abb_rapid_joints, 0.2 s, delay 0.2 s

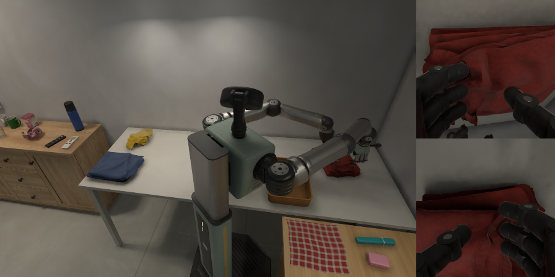R joints 98 9 -126 33 -53 32 -105, 807 -188 117, 29 17 -94, -54 -78 -31, 28, tips 0 -24 145, 23 22 147, 0 22 147, -23 22 147. L joints 98 -10 -108 56 -67 -6 30, 691 -98 117, 44 -2 -90, 55 79 25, 36, tips 0 28 145, 23 -26 147, 0 -26 146, -23 -26 146. Torso joints 675. Base. Camera -490 -683 1108, 40 71 -58, 84 -54 -7
T_ROB_R: MoveAbsJ [97.8,9.2,-126.2,33.3,-52.6,32.3,-105.3], vmax, fine, tool0;
T_ROB_R: g_MoveTo 28.2;
T_ROB_R: Set_thumb [0.0,-23.6,145.0];
T_ROB_R: Set_index [23.0,22.1,147.0];
T_ROB_R: Set_middle [0.0,22.4,147.0];
T_ROB_R: Set_ring [-23.0,22.2,146.8];
T_ROB_L: MoveAbsJ [98.2,-9.8,-108.0,56.4,-66.8,-6.5,30.1], vmax, fine, tool0;
T_ROB_L: g_MoveTo 36.2;
T_ROB_L: Set_thumb [0.0,28.0,145.1];
T_ROB_L: Set_index [23.0,-25.9,146.5];
T_ROB_L: Set_middle [0.0,-25.9,146.5];
T_ROB_L: Set_ring [-23.0,-26.1,146.4];
Set_torso [674.9];
Set_base [0.0,0.0,0.0];

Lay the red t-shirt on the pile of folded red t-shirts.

T_ROB_R: MoveAbsJ [94.9,8.0,-127.1,30.9,-50.4,32.4,-104.9], vmax, fine, tool0;
T_ROB_R: g_MoveTo 27.8;
T_ROB_R: Set_thumb [0.0,-23.5,145.1];
T_ROB_R: Set_index [23.0,22.0,147.1];
T_ROB_R: Set_middle [0.0,22.2,147.0];
T_ROB_R: Set_ring [-23.0,21.9,147.3];
T_ROB_L: MoveAbsJ [96.0,-10.7,-109.1,54.7,-65.1,-7.4,29.6], vmax, fine, tool0;
T_ROB_L: g_MoveTo 35.9;
T_ROB_L: Set_thumb [0.0,28.0,145.2];
T_ROB_L: Set_index [23.0,-26.2,146.2];
T_ROB_L: Set_middle [0.0,-26.1,146.1];
T_ROB_L: Set_ring [-23.0,-25.8,146.3];
Set_base [-0.2,0.1,0.0];
